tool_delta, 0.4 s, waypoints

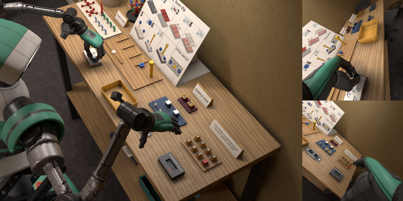R 30 1030 768, 0 100 0, 79 0 61, 96, tips 15 -12 123, 21 106 124, 4 106 125, -13 107 122, -28 104 102. L -240 1247 1372, 0 100 0, -94 0 33, 6, tips 25 -36 123, 23 -57 124, 6 -56 123, -10 -42 56, -22 -42 51. Base. Camera 1292, 1 75 67, 100 -1 0

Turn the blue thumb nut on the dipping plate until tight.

R501503500500500500500 L498502498498500500530t489515502i501485502m501485502r500501506l500502506 B500500500
